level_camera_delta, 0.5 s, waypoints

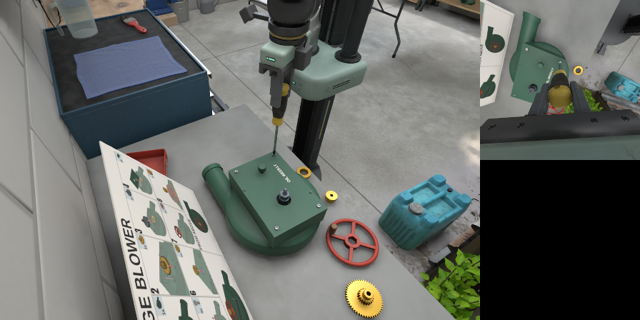R 79 336 483, 0 100 0, 56 0 83, 32. Camera 629, -1 74 67, 100 2 0

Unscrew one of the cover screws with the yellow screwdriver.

R500505500500559500490
